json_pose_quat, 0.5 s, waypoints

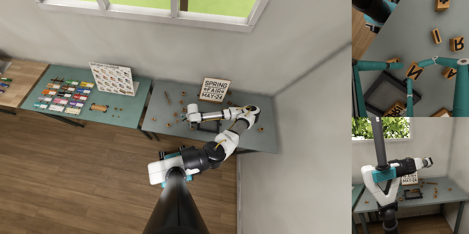R 358 -226 50, 1 0 -100, 98 -22 1, 43, tips 0 -26 171, 25 13 173, -25 13 173. Base. Camera 32 -23 1124, 35 -8 -93, -24 -97 0
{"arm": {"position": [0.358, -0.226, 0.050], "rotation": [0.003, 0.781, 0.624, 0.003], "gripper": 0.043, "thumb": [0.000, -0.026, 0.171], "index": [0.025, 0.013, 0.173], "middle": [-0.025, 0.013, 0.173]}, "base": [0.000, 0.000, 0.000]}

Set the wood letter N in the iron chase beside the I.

{"arm": {"position": [0.376, -0.323, 0.050], "rotation": [0.009, 0.983, 0.181, 0.002], "gripper": 0.028, "index": [0.021, 0.012, 0.171], "middle": [-0.021, 0.012, 0.171]}}
